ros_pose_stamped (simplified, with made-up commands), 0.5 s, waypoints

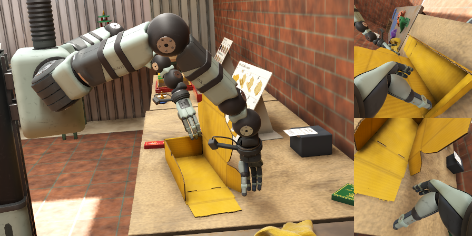R 512 -296 54, -15 -23 -96, 56 78 -28, 81, tips 12 -10 103, 17 88 105, 3 90 105, -11 90 102. L 493 116 107, 22 1 -97, 9 100 3, 81, tips 12 7 104, 18 -88 105, 4 -88 105, -10 -86 102. Base. Camera 56 -1273 537, 26 93 -25, 95 -29 -7
right_pose: {position: {x: 0.5119, y: -0.2960, z: 0.0545}, orientation: {x: -0.301, y: -0.943, z: 0.135, w: 0.037}}
right_gripper: {position: 0.0806}
right_thumb: {thumb_x: 0.0125, thumb_y: -0.0102, thumb_z: 0.1033}
right_index: {index_x: 0.0172, index_y: 0.0876, index_z: 0.1047}
right_middle: {middle_x: 0.0035, middle_y: 0.0897, middle_z: 0.1050}
right_ring: {ring_x: -0.0108, ring_y: 0.0899, ring_z: 0.1023}
left_pose: {position: {x: 0.4932, y: 0.1159, z: 0.1070}, orientation: {x: 0.044, y: 0.993, z: 0.010, w: 0.111}}
left_gripper: {position: 0.0806}
left_thumb: {thumb_x: 0.0125, thumb_y: 0.0066, thumb_z: 0.1043}
left_index: {index_x: 0.0177, index_y: -0.0879, index_z: 0.1047}
left_middle: {middle_x: 0.0036, middle_y: -0.0883, middle_z: 0.1053}
left_ring: {ring_x: -0.0103, ring_y: -0.0857, ring_z: 0.1024}
base: {forward: 0.0000, left: 0.0000, turn_left: 0.000}

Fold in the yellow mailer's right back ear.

right_pose: {position: {x: 0.5117, y: -0.2959, z: 0.0544}, orientation: {x: -0.301, y: -0.943, z: 0.135, w: 0.037}}
right_thumb: {thumb_x: 0.0125, thumb_y: -0.0104, thumb_z: 0.1035}
right_index: {index_x: 0.0172, index_y: 0.0894, index_z: 0.1046}
right_middle: {middle_x: 0.0037, middle_y: 0.0893, middle_z: 0.1048}
right_ring: {ring_x: -0.0107, ring_y: 0.0893, ring_z: 0.1023}
left_pose: {position: {x: 0.4862, y: 0.0875, z: 0.0445}, orientation: {x: 0.018, y: 1.000, z: -0.018, w: 0.008}}
left_gripper: {position: 0.0803}
left_thumb: {thumb_x: 0.0127, thumb_y: 0.0108, thumb_z: 0.1034}
left_index: {index_x: 0.0177, index_y: -0.0890, index_z: 0.1043}
left_middle: {middle_x: 0.0036, middle_y: -0.0898, middle_z: 0.1052}
left_ring: {ring_x: -0.0103, ring_y: -0.0899, ring_z: 0.1024}
